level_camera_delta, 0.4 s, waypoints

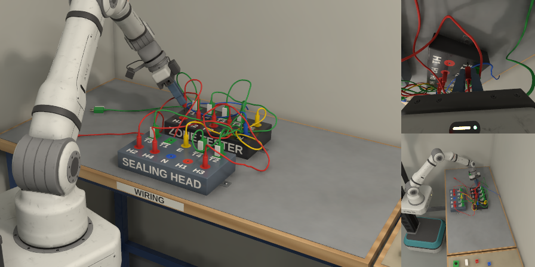R -42 717 1719, 54 84 -2, 1 1 100, 11. Base. Camera 805, 1 43 90, 100 -2 0

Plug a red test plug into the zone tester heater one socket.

R498498460500500500489 B500500500
